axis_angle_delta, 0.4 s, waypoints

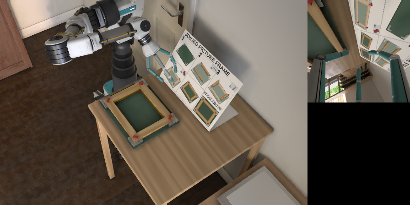R 485 3 1036, 57 27 -77, 50 64 59, 73, tips 0 -43 200, 37 21 200, -37 21 200. Base. Camera 1371 -647 2322, -50 32 -81, 53 85 1

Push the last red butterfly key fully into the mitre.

position: 0.4 0.3 0.2; rotation: 0.40 -0.92 0.00 6.1; gripper: 7.4; thumb: 0.0 0.0 0.0; index: 0.0 0.0 0.0; middle: 0.0 0.0 0.0
base: 0.0 0.0 0.0
